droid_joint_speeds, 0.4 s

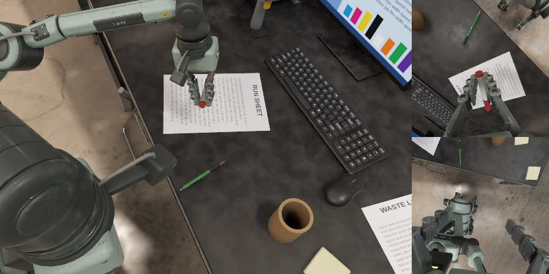R joints 167 20 -139 65 -27 115 -153, 439 -197 353, 0 0 -100, 0 -100 0, 116. L joints 124 7 -124 36 -44 95 -102, 703 98 148, 9 -11 -99, -81 57 -14, 15. Torso joints 182. Camera 497 -293 736, 25 43 -87, 90 -43 4

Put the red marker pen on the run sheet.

[0.00, 0.00, 0.00, 0.00, 0.00, 0.00, 0.00, 0.00, -0.01, 0.03, -0.09, 0.22, -0.18, -0.12, -0.11, 1.00, 0.000]
